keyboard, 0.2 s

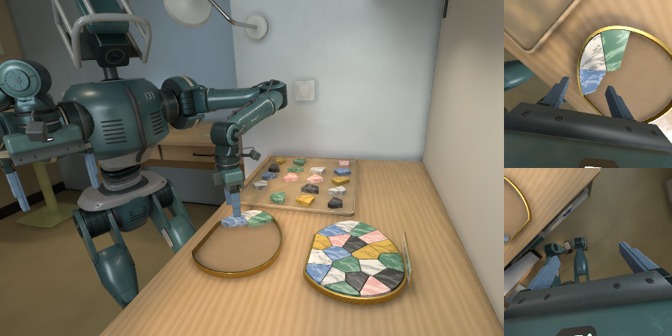R -381 215 523, 0 100 0, -71 0 -70, 110. L -81 388 753, 0 100 0, 31 0 -95, 68. Base. Camera 444, -2 35 94, 100 7 0

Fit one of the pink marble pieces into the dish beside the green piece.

L> d25 r11 w23 e2 z2
